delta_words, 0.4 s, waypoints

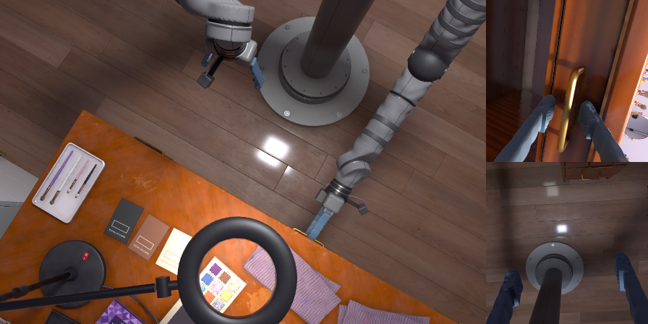R -24 934 339, 0 100 0, -92 0 40, 124. L 195 1223 -73, -47 34 -81, -17 -94 -30, 34. Camera 1250, 0 99 13, 100 0 0

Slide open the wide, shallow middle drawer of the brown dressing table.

R right 0 L right 0 tipaway 0 close 34
